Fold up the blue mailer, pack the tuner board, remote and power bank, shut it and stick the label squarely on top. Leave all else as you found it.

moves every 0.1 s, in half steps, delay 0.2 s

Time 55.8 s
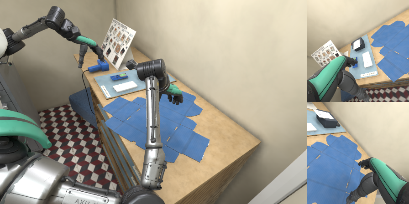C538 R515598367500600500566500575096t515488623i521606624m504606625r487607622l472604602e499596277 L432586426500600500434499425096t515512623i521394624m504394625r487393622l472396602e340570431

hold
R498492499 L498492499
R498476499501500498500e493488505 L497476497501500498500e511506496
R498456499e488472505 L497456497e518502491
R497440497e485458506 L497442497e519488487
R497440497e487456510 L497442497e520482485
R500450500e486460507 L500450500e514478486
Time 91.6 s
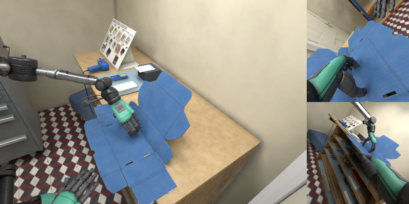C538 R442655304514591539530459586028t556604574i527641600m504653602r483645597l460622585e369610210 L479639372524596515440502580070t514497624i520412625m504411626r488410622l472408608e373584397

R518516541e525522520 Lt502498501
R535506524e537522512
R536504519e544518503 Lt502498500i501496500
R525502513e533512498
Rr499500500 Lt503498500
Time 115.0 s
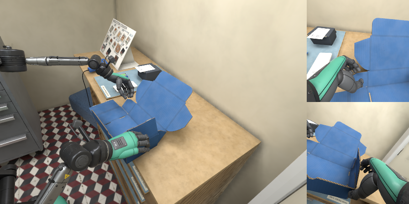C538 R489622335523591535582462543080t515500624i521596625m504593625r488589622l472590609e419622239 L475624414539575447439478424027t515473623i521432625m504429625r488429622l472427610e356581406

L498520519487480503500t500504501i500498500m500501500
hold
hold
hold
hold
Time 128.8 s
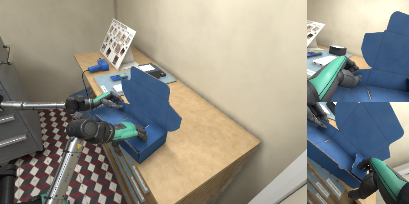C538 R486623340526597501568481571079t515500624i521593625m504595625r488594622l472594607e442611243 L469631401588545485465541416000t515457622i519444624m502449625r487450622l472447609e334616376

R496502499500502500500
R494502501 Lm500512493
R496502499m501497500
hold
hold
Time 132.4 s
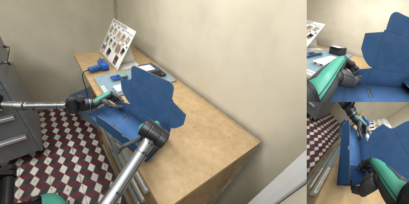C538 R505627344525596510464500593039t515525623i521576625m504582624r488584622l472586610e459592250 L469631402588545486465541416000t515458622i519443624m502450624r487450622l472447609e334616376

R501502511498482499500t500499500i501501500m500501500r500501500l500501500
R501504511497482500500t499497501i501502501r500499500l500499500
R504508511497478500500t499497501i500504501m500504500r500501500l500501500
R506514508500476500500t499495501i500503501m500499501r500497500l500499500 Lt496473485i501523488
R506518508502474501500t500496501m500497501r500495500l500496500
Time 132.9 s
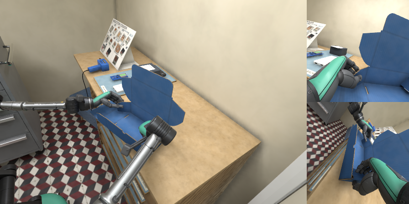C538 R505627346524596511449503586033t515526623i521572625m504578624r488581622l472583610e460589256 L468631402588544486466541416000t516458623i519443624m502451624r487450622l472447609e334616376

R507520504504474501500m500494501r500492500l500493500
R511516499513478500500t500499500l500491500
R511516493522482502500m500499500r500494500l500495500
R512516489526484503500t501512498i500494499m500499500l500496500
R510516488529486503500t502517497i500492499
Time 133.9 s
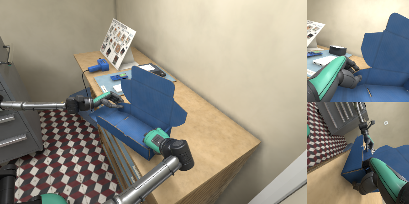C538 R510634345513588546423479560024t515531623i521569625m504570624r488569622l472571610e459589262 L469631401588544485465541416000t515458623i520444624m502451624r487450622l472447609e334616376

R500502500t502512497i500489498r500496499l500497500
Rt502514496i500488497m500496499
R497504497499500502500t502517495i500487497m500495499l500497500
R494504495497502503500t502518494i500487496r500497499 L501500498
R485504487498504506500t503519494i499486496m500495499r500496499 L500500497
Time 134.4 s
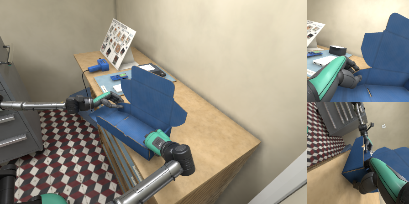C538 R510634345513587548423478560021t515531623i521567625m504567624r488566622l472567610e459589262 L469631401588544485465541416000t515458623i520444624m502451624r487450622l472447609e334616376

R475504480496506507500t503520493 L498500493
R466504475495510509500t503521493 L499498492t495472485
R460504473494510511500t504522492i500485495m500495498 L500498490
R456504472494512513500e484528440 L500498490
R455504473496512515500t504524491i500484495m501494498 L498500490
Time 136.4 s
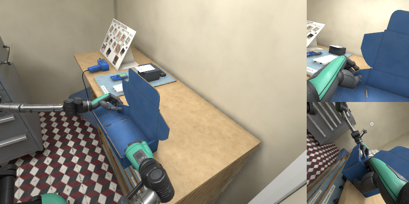C538 R491635333501590544438466571012t515536622i520562624m504563623r487563621l472565609e450602238 L468631397588545485465541416000t515458622i520444624m502450624r487450622l472447609e333617374

R497502503t504531485i500480492m501492497r501498500l500499500
hold
hold
hold
Rt504531485i502482493r500497499l499498500
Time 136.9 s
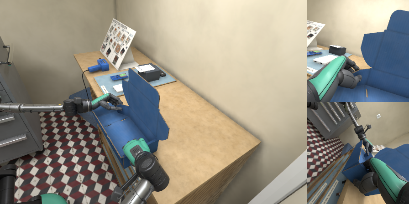C538 R491635333508593537439475575010t515536622i518560623m504561623r488562621l472563609e451602237 L468631397588544485465541416000t515458622i520444624m502450624r487450622l472447609e333617374

R500502500502498504500
R504502495511494509500
R505502494519492515500i498484493m500494498l500497500
R505502494524492518500t503529485i498484493m500493498r500498500
R505502497521494515500
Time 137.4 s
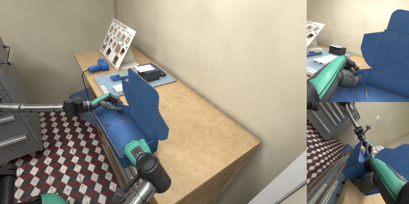C538 R491635333503591542438469572005t516539622i522558623m505559622r488560620l472563609e450602238 L468631397588544485465541416000t515458622i520444624m502450624r487450622l472447609e333617374

Rt503531485i499484494m500494498l502494499 Lm504514493
R499502502503498503500
R497500503494502495500
R498500506486506491500
R496500505483506489500r500498499
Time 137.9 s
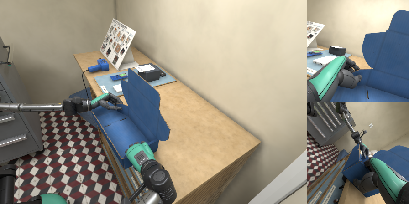C538 R492635332498588547438462569005t514537622i519557623m504557623r488559621l471562609e450602239 L468630397588544485465542416000t515458622i520444624m502450625r487450622l472447609e333617374

R496500505486506491500
hold
R497500503500502500500
hold
hold
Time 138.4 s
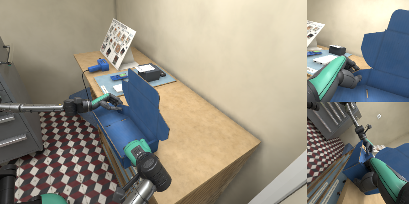C538 R492635333507593536438476575004t514538622i519557623m504558623r488559620l471561609e451601237 L468631397588545485465541416000t515458622i520444624m502450625r487450622l472447609e333617374

Lt498478489i500519491m503511493
Lt498491496i500507497m501504498
Lt500501500i501500500m500499500
Lt500501500i501499500r500498500l500498500
Lt499502500i500499500m500499500r500497500l500497500
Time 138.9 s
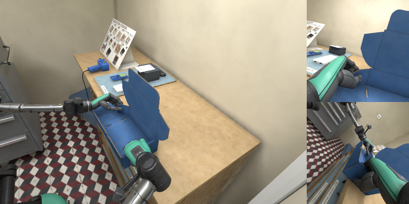C538 R491635333507593537438475575004t514539622i519557623m504558623r488559620l471561609e451601237 L468631397588545485465542416000t515459622i519442624m502449626r487450622l472447609e333617374

Lt499502500i500498500m500498500r500497500l500497500
Lt499503500i500498500m500497500r500497500l500497500
Lt500502500i500498499m500497499
L499498502r500498500l500498500
L487490510t500505501i501494500m500492499r500491500l500493500
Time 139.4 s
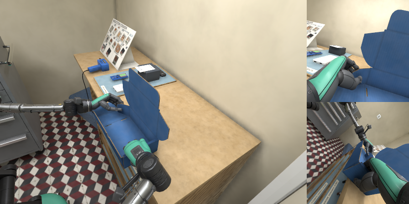C538 R491635333507593537438475575004t514539622i519557624m504558623r488559620l471561609e451601237 L468631397588544485465542416006t515462623i519438624m502445626r487446622l472443609e333617374

L474482520t500506501i502493501m501492500r500491500l500493500
L463478526t500508501i502491501m502492500r500491500l500492500
L464476525502502501500i501496501l500495500
L478480505505506512500i500499501
Rt503530485i501480492m501491497r500499500l502496499 L492486481510510526500i500503500
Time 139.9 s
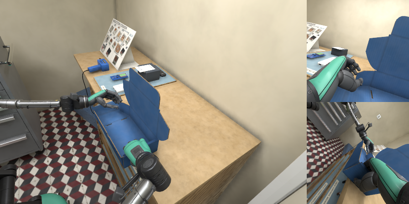C538 R491635333507593537438475575004t515539622i519558624m504558623r488559620l472560609e451601237 L462627402588545485465542416023t515470624i521429625m504434625r487435622l472433609e327613379

L505496460512510533500i500504500
Ri497481492r500499500 L512504445514512537500i500504500
Rt501532483i492487494m500493496 L521508427514512537500i500503500m500501500e547464544
L531508415514514537500e567482526
Rt503531484i499480491m500492496r500497499l501497499 L545512405512514536500e584502505
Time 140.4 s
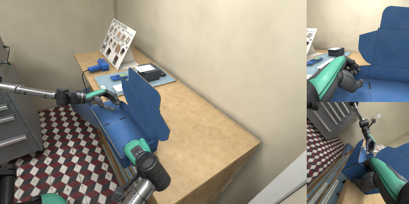C538 R491635333507593536439475575004t515539623i521558625m505558624r488559620l472559609e451601237 L462627391571568484447538424022t515471624i521434625m504434625r487434622l472432609e331600395

L554514399512514536500e601510487
Rt502530485i495482492 L560516402512512536500e611512475
Rt501532484i491487494 L562518409512512536500e618506467
L563518420512512536500
Rt504531484i497481491 L563516430512512536500
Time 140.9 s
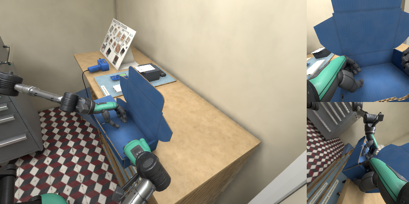C538 R491635333507593536439475575004t514539623i523558625m504557623r488558620l473558609e451601237 L475632367545588486428526435022t515471624i521434625m504435625r487434622l472432609e356602392

Ri497478490 L558514442512512536500
L552514452512512536500
L534516471508508525500
Ri491484493r501497499 L515520489
L502522501t501501501
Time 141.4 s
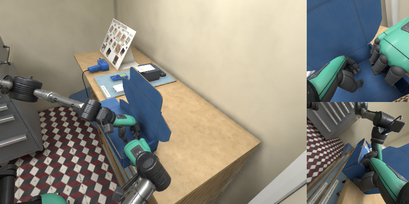C538 R491634333507593537439475575003t516538623i530555624m504557623r488558620l474560609e451601237 L487637353516599493417509445022t514471624i521434625m504435625r487434622l472432609e381598380

L500520500
Ri497481491 L498520499
L500526500t501504501
L499528502t501505502
Lt502506502
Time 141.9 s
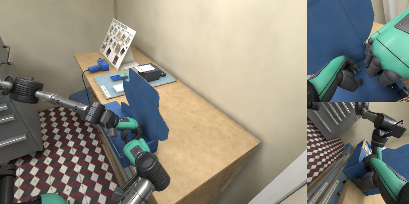C538 R491634333507593536438476575004t515539623i527557625m504558624r488558621l473560609e451601238 L487638353515599493417509445019t514468623i521434625m504435625r487434622l472432609e381598379

Lt502507502
hold
Rt502529485l501496499 Lt503509502
Rt501522491i492486494m500495498r500497499
R503502500t500514495i492490495m500497498r500498499l501497499 Lt503510503
R509502505t500511497i494492497m500498499r500499499
R518502510500502500500t501509497i498494498m500498499l501498499 Lt503511503
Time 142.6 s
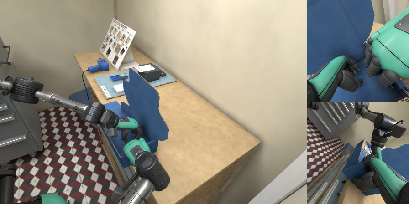C538 R491635333507593536439476575004t515538623i524557625m504558624r488558621l473560609e451601237 L487638353515599493417509445019t514469623i521434625m504435625r487434622l472432609e381598379

R523502513t501507498i500496499m500499500 Lt503512503
R527502517501504498500t499506498r500501500l499499500 Lt503514503
R526502519t498505499i500497499m500499500l498499500 Lt503516503
R526502519501504498500t497505499 Lt503517503
R524502518t497505498i500498499m500500499r499501501 Lt503518503
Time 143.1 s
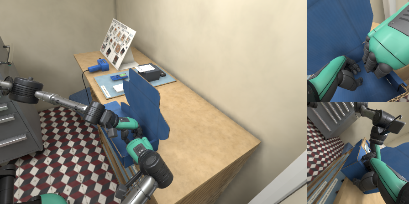C538 R494635335508593536439476576007t517537624i521558625m504559624r488560621l474561609e453600241 L487638353516599493417509445017t515466624i521434625m504435625r487434622l472432609e381598379

R523502516500502497500l500498500 Lt503519503
R518500512t498505498 Lt503519503
Rm500500501l499498500 Lt503520503
Rt498504499i500499500r500499500 Lt503521502
Rl499498499
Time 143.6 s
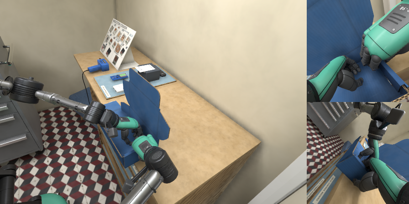C538 R498635338510593535439477576007t516536624i521558625m504559625r487561621l473561609e454599245 L488638354516599493417509445019t516468624i521434625m504435625r487434622l472432609e381598379

Rt498507498i500497499 L497526497t502522502
Rt499519493i499491496m500496498r501497499l499498500 L497514497t502522503
Rt501531485i499484493m500493496r501496499l498498500 L494500498498500499500t502522503e495498509
Rt502535481i499482492m500492496r501495498l498497499 L484478500496500486500t501521503e474502522
Rm501491496l499495499 L473458504493498474500e449510533
R499498502502502501500i499480491 L461434494492498465500t498494499e438514534
R494498498i499479490r500497499 L453424475491500464500t498484498
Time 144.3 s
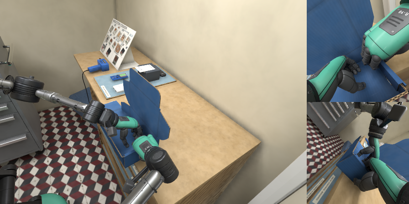C538 R499635338510593536440477576004t516540623i521558625m504558624r488558621l472560609e454599245 L486636354520598491417512445039t517489626i521434625m504435625r487434622l472432609e376599383

R494498495500502500500 L451426452490502466500t498484498
R495500496 L451438439491502467500
R495500496500502500500l501497500 L454466436491502467500t500496499
R494500498 L460496441491502464500e449534487
R494498498500504500500 L469528459491502464500t500499500
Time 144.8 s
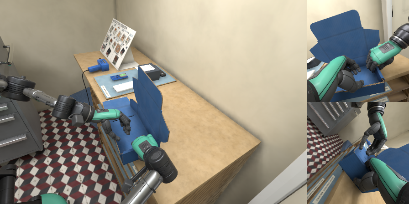C538 R498635338510593535440478577003t515540623i517558624m504557624r488557620l472557609e453599244 L476618344548586484424532444023t515473624i521434625m504435625r487434622l472432609e363604386

R494500498 L479550472490502466500
L487544487492500478500
Rt502532483i503478490 L494522492
R501500498
L501502498500500500500
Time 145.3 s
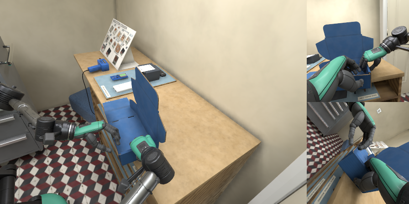C538 R497635337511593535442478578003t515540623i517558624m504557624r488557620l472557609e453600242 L470624336568570478433546441022t515472624i521434625m504435625r487434622l473431609e352611382

L500500500
Rt500530484i498482492m500493497l499498499 L499500502500502500500
R498502499t498523490i498486495m499495498r500499500 L504500508500506500500l500501500
R500504500t496515494i498490496m499497499r500500501 L510498519500512500500
R500504500t496511496i499492497 L514498524500516500500
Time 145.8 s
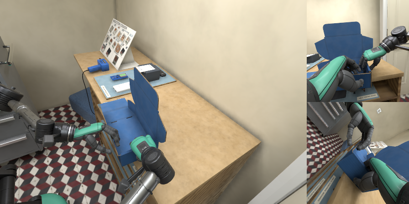C538 R497635337511593535442478578004t516539623i522558625m505558624r488557621l473557609e453600242 L470625335568570477433546442022t515472624i521434625m504435625r487434622l473432609e351611383

Rt496508497i500493497m500498499 L514498524500516500500
Rt497507498i501494498m500499499r500499499 L512498517
Rt498506498i500495498l500499500 L510498510
Rt498505498i500495499m500499500r500499500 L509498505
Ri500496499r500501500 L511498506
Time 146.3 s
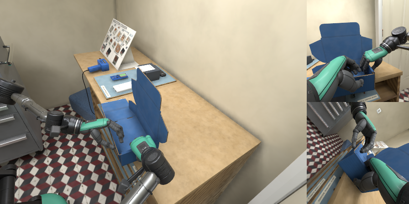C538 R497635337511593535442478578006t515538624i521559625m504558624r488557621l472557609e453600242 L473624340565570470427546449022t515472624i521434625m504435625r487434622l473433609e351607388

Rt498504499i500495499m501500500l501499500 L511500506e509494505
Rr500499500 L511500506
Rt499504499r500501500
Ri500496499 Lt500497499
Rr500500501 L503502500
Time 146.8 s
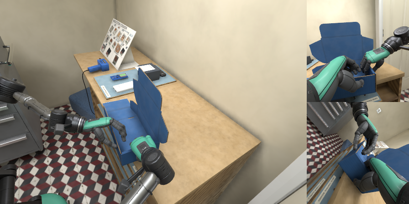C538 R497635337511593535442478579007t514537624i521559625m504558624r488557621l472557609e453600242 L475624341565570470427546449024t515474625i521434625m504435625r487434622l473433609e353606389

Rr500501500 Lt500496499
Rt500506498i500494498r500499500 L498500499t500497500m500499500r500499500l500499500
Rt501515495i499490496m500497499r500498499 L477492499499502502500t500497500
Rt502524490i499485494m500495498r500497499 L452484502496502505500t500499500i500497500m500496500r500497500l500496500
R500500500502494501500i499485494m500495498 L445480514495500509500t500502500
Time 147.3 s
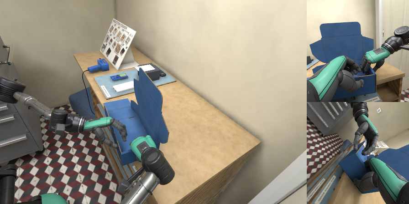C538 R497635337511593535442478579006t514538623i521559625m505558624r488557621l472557609e453600242 L474624341565570469427546449023t515472624i521434625m504434625r487433622l473432609e352606389

R500500500503488500500t502524490i499484494m500495498l501497499 L456478526493496512500t500503500i500498500m500498500r500499500l500498500
R502500501501486498500t502523490 L465478533490494515500t500506500i500497500m500497500r500497500l500497500
R503498500500486500500r500498499 L466480532489494517500t500503500i500498500m500499500r500498500l500499500e478462533
R503498500500486500500 L462480531489494517500t500506500i500495500m500495500r500495500l500495500e476462532
R503498500500486500500 L459478531490494515500t500502500i500498500m500498500r500498500l500498500e473462530
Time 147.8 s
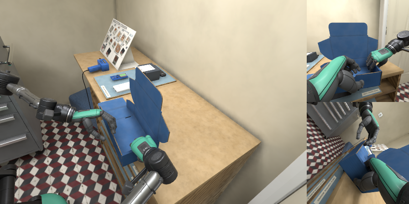C538 R497635337508593536436478573004t514539623i520559625m504558624r487557621l472556609e454599245 L463619347558574466424534444032t515476624i521430625m504430625r487429622l473427609e344599397

R500498500502490501500 L459480534490498515500t500506500i500495500m500495500r500495500l500494500e466458532
L464478540489504514500t500502500i500498500m500498500r500498500l500498500e462446534
L465480546489508514500t500506500i500494500m500494500r500494500l500494500e459438534
L465478546489508514500t500502500i500498500m500498500r500498500l499499500
L463480548487508515500t500506500i500494500m500494500r500494500l499494500
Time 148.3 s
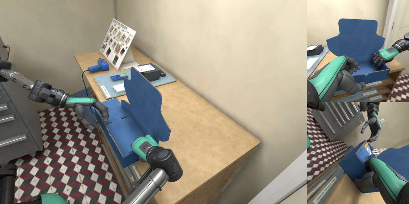C538 R497635337505593536431477568004t514539623i520558625m504557624r487556621l472556609e455597247 L452614357548577459421518441043t515482624i521424625m504424625r487423622l473421609e335586405

R500498500 L466480545489508514500l500496500
L477486531492506509500
hold
hold
R500500500
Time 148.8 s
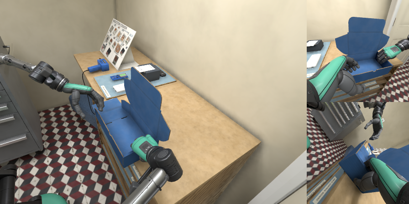C538 R497635337505593536431477568004t514539623i520558625m504557624r487556621l472556609e455597247 L446610366539578451417507445054t515488624i521418625m504418625r487418622l473416609e327575409

Rt502518492i500486494l500499500 L500500503t500501500i500499500m500499500r500499500l500499500
R500498500t501507497i500495498m500498499r500499500l500499500 L502504525500500503500
R500496500t500499500i500501500m500501500r500501500l500501500 L508510553t500502500i499499500m500499500r500499500l500499500
R500490500500502497500i500502500m500502500e504494493 L513518578497498503500t500502500i499498500m500499500r500498500l500499500
R497482500498504496500m500501500r500501500e504494485 L515526592497498503500t500502500i500498500m500498500l500498500
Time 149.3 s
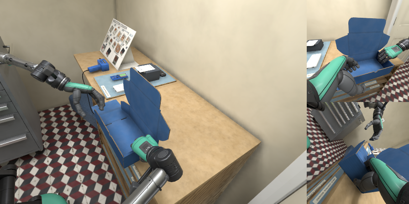C538 R497635337505593536431477568007t514537623i520559625m504558624r487557621l471557609e455597247 L446611371538579451417506445056t515489624i521417625m504417625r487417622l473415609e326574409

R497460500496510492500t500500499i500501500m500501500r500502500l500501500 L514530600499500504500t500502500i500498500r500498500
R496438499492518488500t500499499i499502500m500503500r500503500l500502500 L514530600499500504500t500502500i500498500m500498500l500499500
R496422499491522485500t500491500i500508500m500509500r500509500l500511500 L515528598497498503500t500502500i500498500m500498500r501498500l500499500
R495424503491522485500t500494501i500503500m500504501r500504500l500507499 L513528594497498503500l500499500
R489448517493516489500t501491501i501506500m500507501r500507501l501510499 L508520563r500499500
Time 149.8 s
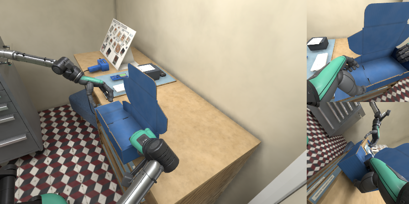C538 R497625337515594531436485575012t514534623i520562625m504561624r487560621l471560610e456596243 L450618393536579450417502444062t515491624i521415625m504415625r487415622l473412609e327572410

R481474533495508493500t501496500i501502500m500504500r500504501l501505500 L504508527
R474490541497504497500t500493500i501508500m500509500r500509500l501508500 L500502503502500501500
R473496540498504499500t500498500i500502500m500503500r500502500l500501500
R474502535498504499500t500494500i500506500m500506500r500506500l500505500
R475508531498504499500t500497500i500503500m500502500r500503500l500502500
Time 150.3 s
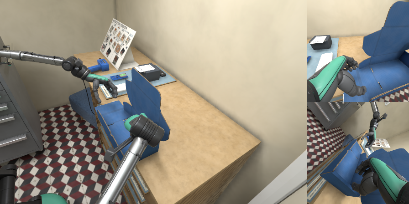C538 R493616344525594524444494583034t515523624i521571625m504573625r487571621l473573609e458593244 L451621404535579449417500444063t515492624i521414625m504414625r487413622l473411609e330574410

R477516525498504499500t500492500i500508500m500507500r500508500l500507500
R479526519498506499500t500497500i500502500m500502500r500502500l500503500
R484536513498506499500t500493500i500506500m500507500r500506500l500507500
R490544510498504499500t500498500i500502500m500502500r500502500l500502500
R496550505498504499500t500493500i500507500m500507500r500507500l500507500
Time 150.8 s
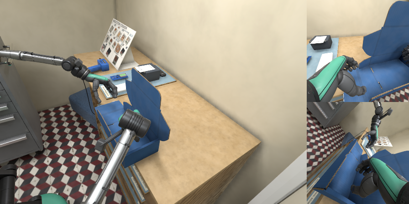C538 R487621350527594522448496585047t515516624i521578625m504579625r487578622l473580609e456596247 L451621403535579450417500444063t515492624i521414625m504414625r487413622l473411609e329574410

R501554506498504499500t500498500i500502500m500502500r500502500l500502500
R502554504498504499500t500493500i500506500m500506500r500507500l500506500
R505552504498504499500t501493500i500507500m500506500r500507500l500506499
R503538503i500506500m500505500
R500528500
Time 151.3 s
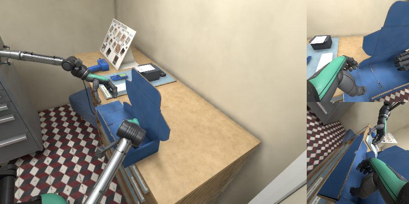C538 R488634351529594519451498587064t515508624i521587625m504587625r487587622l472590609e453600248 L451621403535579450417500444063t515492624i521414625m504414625r487413622l473411609e329574410

R500518500
R501518498
R501522498
R501528498
Rt501500501 L504502501
